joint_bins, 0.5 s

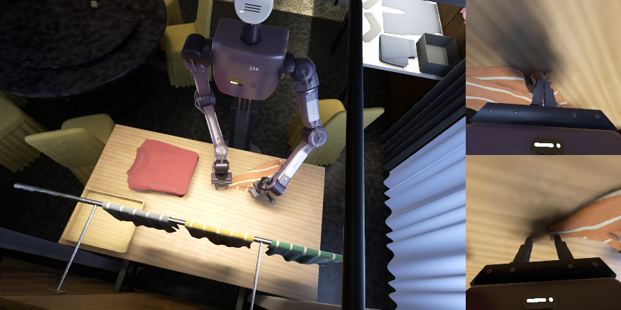R joints -1 -4 -29 73 15 -62 0, 429 -28 817, 19 5 -98, -25 97 0, 45. L joints 37 28 -64 62 -67 -26 -30, 419 163 833, -15 -14 -98, 69 -72 0, 2. Torso joints 939. Base. Camera 942 78 2265, -45 -5 -89, -20 98 4

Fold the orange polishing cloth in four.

138 115 112 113 158 117 149 105 128 128 128 128 128 128 128 1 128 128 128 128
